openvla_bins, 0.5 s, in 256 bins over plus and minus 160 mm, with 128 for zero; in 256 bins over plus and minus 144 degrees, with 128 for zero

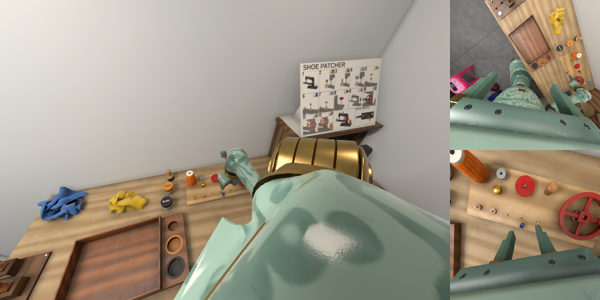R 7 159 703, -18 59 79, 76 -43 49, 42. L -336 18 105, 0 74 67, 50 -58 64, 110. Base. Head -60 42. Camera 1450, 0 -74 -67

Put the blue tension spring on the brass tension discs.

118 151 148 128 127 127 97 128 128 128 128 128 128 255 128 128 128 128 128
